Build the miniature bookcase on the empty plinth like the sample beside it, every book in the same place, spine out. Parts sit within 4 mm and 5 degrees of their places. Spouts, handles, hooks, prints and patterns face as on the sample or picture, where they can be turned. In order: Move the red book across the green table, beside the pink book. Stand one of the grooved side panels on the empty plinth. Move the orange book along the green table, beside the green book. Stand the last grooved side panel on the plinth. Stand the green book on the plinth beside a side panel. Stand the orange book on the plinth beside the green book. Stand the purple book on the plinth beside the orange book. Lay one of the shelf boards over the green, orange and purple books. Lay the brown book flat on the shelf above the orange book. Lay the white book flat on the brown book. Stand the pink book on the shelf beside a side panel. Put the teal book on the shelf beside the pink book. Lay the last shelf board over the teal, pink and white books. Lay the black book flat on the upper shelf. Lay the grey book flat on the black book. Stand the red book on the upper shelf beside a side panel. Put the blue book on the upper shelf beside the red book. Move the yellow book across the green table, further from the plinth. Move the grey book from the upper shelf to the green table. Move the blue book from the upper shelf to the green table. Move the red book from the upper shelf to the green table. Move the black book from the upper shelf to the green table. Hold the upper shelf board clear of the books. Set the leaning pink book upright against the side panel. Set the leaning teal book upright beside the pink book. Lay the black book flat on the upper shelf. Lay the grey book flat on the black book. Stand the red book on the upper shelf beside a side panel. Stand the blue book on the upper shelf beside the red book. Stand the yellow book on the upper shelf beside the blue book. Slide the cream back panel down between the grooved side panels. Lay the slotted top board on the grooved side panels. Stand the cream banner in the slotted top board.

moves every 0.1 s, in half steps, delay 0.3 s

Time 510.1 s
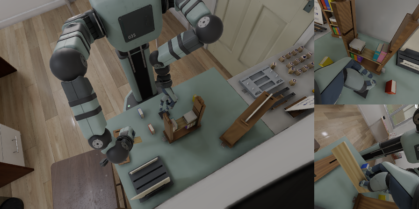C563 R457682301521598499474506596001t513534605i520547606m505547606r492531549e432589328 L493693340451566442413459527003t513476605i514458605m505464562r492467556e535608374

Lt500494500
L502500505t500494500
L504500506t500495498i501505498m500500499r500499499
Lt500495498m500500498r500500498
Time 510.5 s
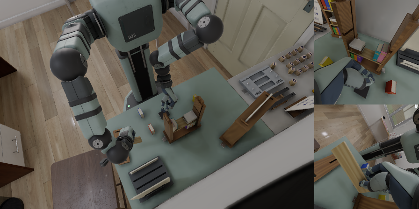C563 R457682301521598499474506596001t513534605i520547606m505547606r492531549e432589328 L493693340451566442413459527000t513470605i514458605m505464562r492467556e535608374

Li501505498r500500498
Lt501495498i501505498m500500497r500500498
Lr500500498
L505498496m500500498r500500498
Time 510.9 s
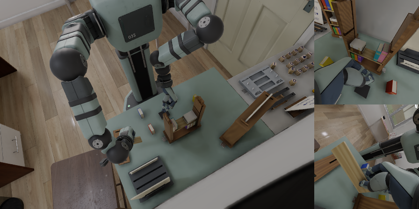C563 R457682301521598499474506596001t513534605i520547606m505547606r492531549e432589328 L493694340451566442413459527000t513466605i514457605m505463562r492466555e535608374

L510498485m500500498r500499498
L515498476i500504499
L518498469
L518498469i501504499
L515500476
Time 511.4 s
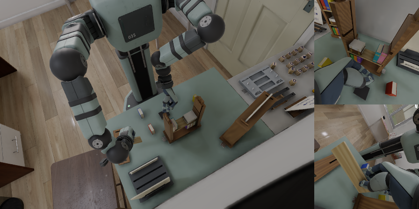C563 R457682301521598499474506596001t513534605i520547606m505547606r492531549e432589328 L494693338451566442413459527000t513467604i514458605m505463558r492466552e537608375

L509498487t500496499
L504498497
hold
Lt500496498
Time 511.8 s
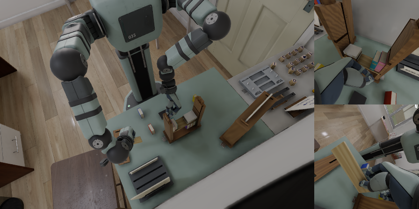C563 R457682301521598499474506596001t513534605i520547606m505547606r492531549e432589328 L497693332451566442413459527000t513466604i514458605m505463557r492465551e541607377

hold
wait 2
L505498496i500503499
L510500489
L512500490
